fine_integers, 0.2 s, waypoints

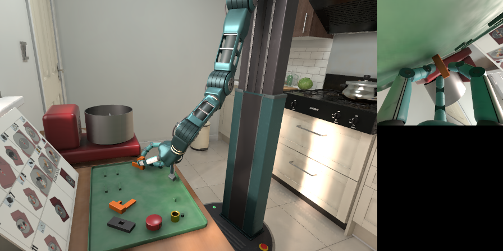R 482 -52 43, 50 -76 -43, 58 -8 81, 28, tips 0 -19 153, 24 14 153, -17 10 152. Base. Camera 824 664 445, -58 -75 -31, -80 60 4
48244,-5230,4338,17478,9990,780,2837,0,-1947,15272,2428,1402,15254,-1727,997,15234,0,0,0

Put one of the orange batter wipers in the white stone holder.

48244,-5212,4335,17485,9990,781,2194,0,-1347,15272,2028,1202,15354,-1327,797,15234,1,1,-3
